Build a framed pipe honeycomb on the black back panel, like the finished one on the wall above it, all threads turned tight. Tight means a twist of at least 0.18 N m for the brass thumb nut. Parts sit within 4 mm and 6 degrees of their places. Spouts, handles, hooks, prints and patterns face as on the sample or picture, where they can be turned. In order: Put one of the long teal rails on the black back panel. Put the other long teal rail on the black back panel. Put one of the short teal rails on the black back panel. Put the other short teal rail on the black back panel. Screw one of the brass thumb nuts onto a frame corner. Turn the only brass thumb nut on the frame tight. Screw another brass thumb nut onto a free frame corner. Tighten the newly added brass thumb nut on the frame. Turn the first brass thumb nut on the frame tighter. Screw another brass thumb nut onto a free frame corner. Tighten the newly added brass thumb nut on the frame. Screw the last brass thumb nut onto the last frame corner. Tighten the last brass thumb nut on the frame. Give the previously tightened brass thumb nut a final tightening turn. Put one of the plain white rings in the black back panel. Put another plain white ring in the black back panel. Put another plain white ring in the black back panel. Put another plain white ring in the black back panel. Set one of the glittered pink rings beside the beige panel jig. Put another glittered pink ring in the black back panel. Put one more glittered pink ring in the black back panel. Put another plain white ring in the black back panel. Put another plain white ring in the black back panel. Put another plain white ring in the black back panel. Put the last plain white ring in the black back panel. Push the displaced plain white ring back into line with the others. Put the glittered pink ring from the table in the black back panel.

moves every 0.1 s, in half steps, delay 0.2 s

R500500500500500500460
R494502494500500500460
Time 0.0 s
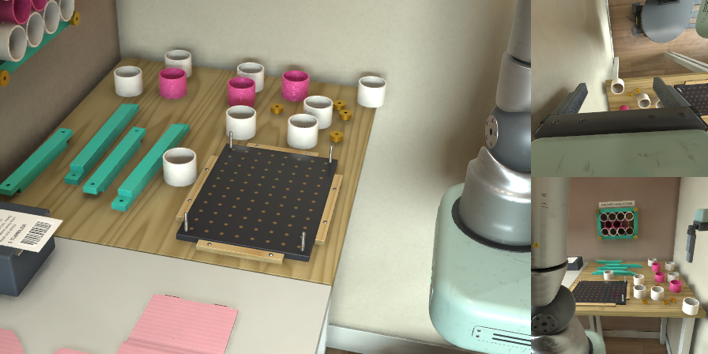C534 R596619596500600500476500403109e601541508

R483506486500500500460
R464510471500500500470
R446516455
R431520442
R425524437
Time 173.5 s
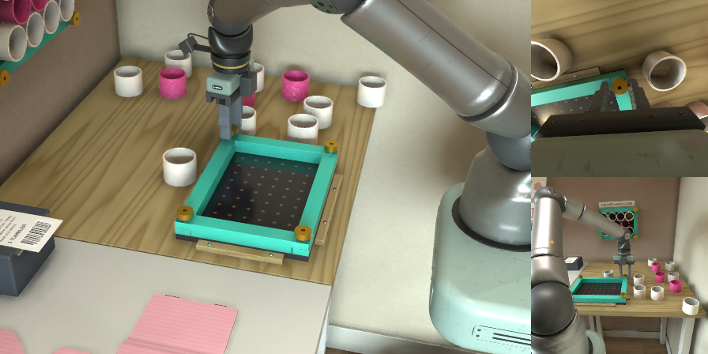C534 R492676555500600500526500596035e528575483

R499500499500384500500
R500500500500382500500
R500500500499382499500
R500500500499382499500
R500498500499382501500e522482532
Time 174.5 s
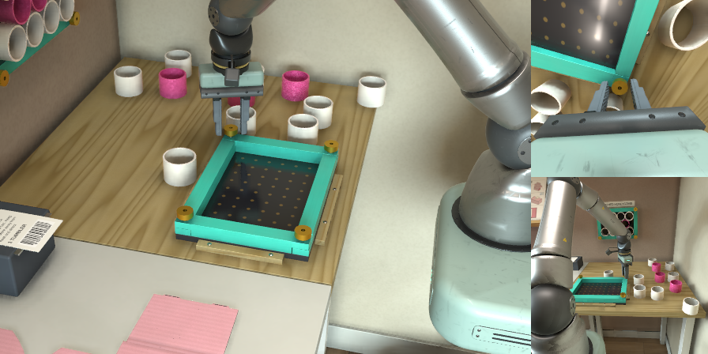C534 R492676555500600500411500454035e540563502

R500500500500382500500
R500500500500384500500
R500500500500384500500
R500500500499382499500
R500500500499382499500e513496527
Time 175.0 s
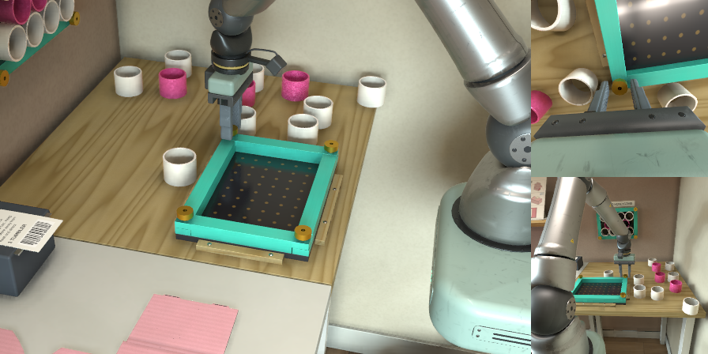C534 R492676555500600500502500400035e546560511

R500500500500382500500
R500500500500382500500
R501500501500384500500
R500498500499384501500
R500498500499382501500
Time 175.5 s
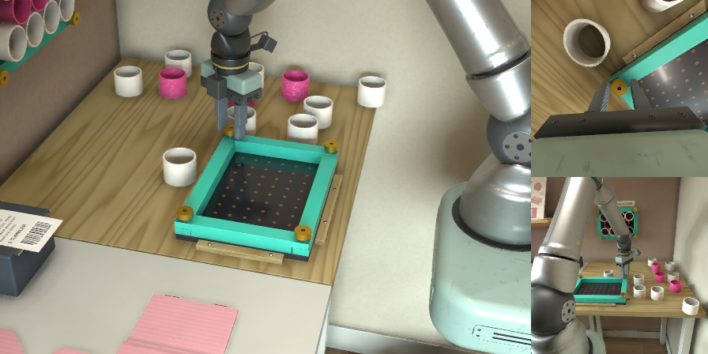C534 R492676555500600500591500458035e551559519

R500500500500382500500
R500502500500384500500
R500500500500386500500
R500500500500422500500
R500500500500470500500
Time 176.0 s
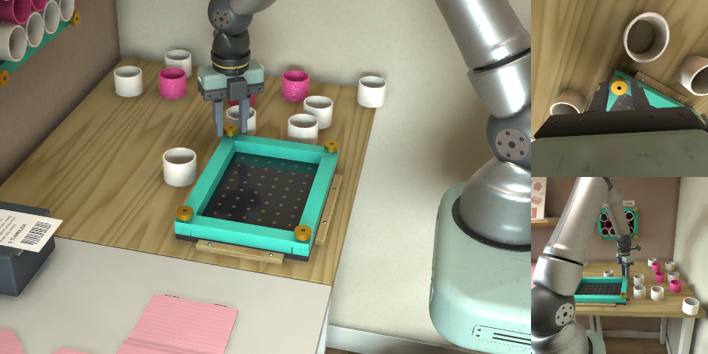C534 R492676555500600500585500553035e556560528

hold
R500500500
R500500500500502500483
hold
R501500501500500500500
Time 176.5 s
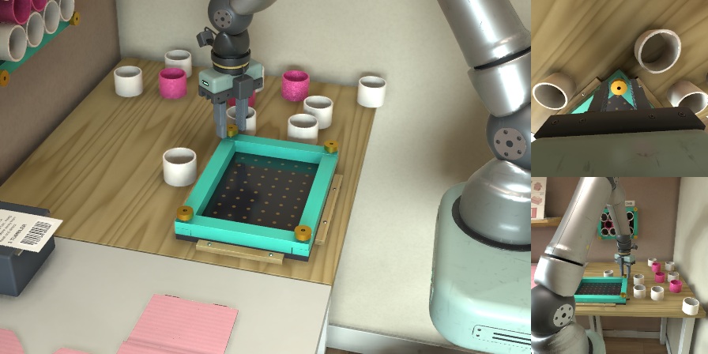C534 R491676555500600500577500564026e557560529

hold
R500500500500504500500
R500500500500540500504e491498483
R500500500500586500500
R500500500500612500500
R500500500500618500500
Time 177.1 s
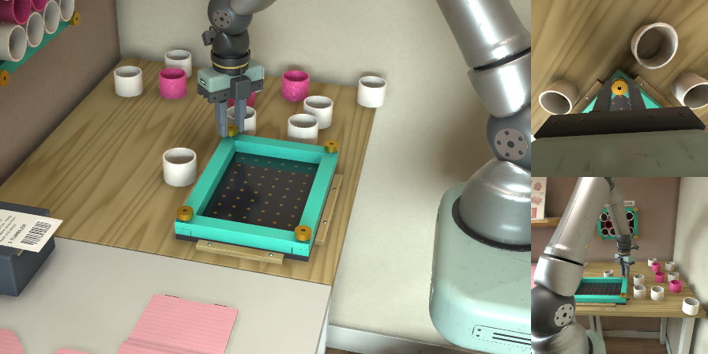C534 R491676555500600500597500526025e555560526

R500500500500616500500
R500500500500616500500
R500502500500618500500
R500502500500618500500
R500502500500618500500e479502464
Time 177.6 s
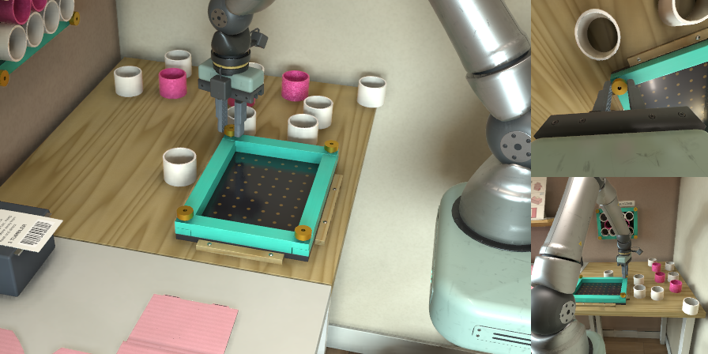C534 R492676555500600500574500432025e550559518

R500502500501618499500
R500502500501618499500
R500502500500618500500
R500502500501618499500
R500502500501616499500
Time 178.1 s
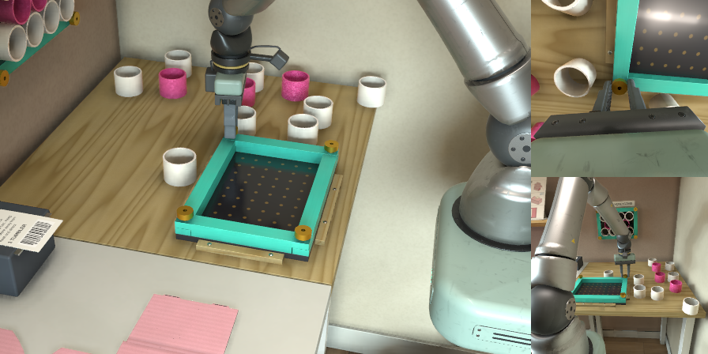C534 R492676555499600500471499404025e545560509

R500502500501616499500
R500502500501618499500
R500502500501618499500
R501502501501616499500e474518461
R501502501500616497500
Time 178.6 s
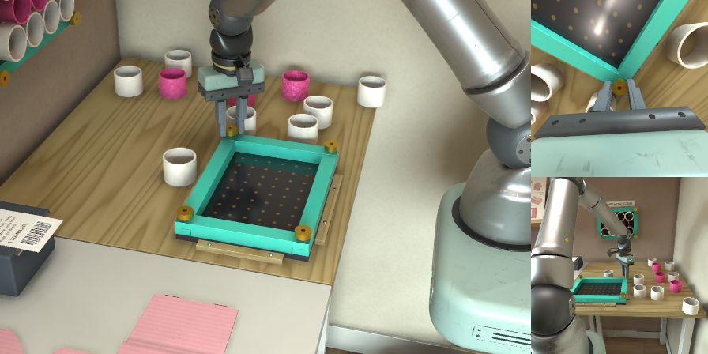C534 R491676555499600500401499484025e540563501

R500502500499618499500
R500502500500618500500
R500502500499618499500
R501502501499618499500e471530464
R501502501499618499500
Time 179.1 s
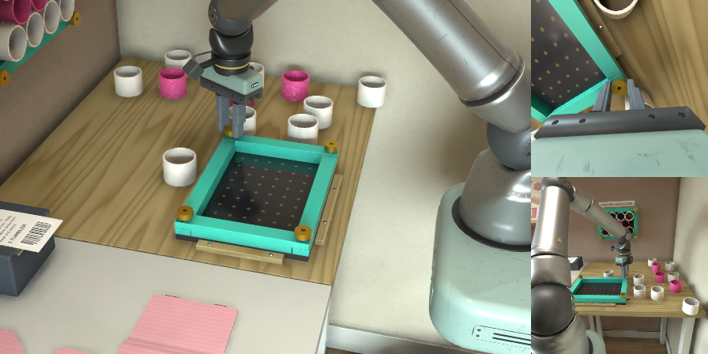C534 R491676555500600500451500587025e533568491

R500502500499618499500
R500502500500614500500
R500500500500576500500
R500500500499530499500
hold
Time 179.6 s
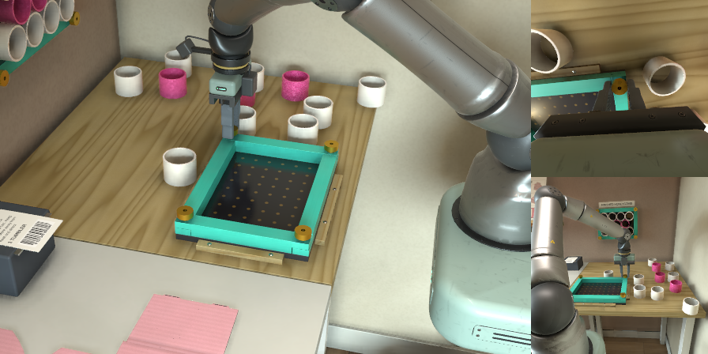C534 R491676555500600500536500593025e527576482

hold
R500500500500500500510
hold
hold
hold
